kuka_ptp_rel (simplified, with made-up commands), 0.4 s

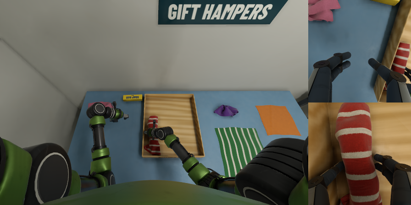R joints -33 -12 86 36 -44 98, 386 5 33, 31 0 -95, -1 -100 0, 67, tips 0 -43 145, 12 41 147, -12 42 147. L joints 14 -9 109 43 -95 85, 438 228 173, 17 -1 -99, 13 -99 3, 40, tips 0 29 146, 12 -28 147, -12 -28 147. Torso joints 805. Base. Head 0 60. Camera 99 0 993, 50 0 -87, 0 -100 0

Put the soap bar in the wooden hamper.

R: PTP_REL {A1 -0.32, A2 -2.05, A3 7.50, A4 -3.07, A5 -4.39, A6 4.54}
R: GRIP(66.2)
R: SET_thumb({thumb_x 0.0, thumb_y 1.2, thumb_z 0.4})
L: GRIP(40.7)
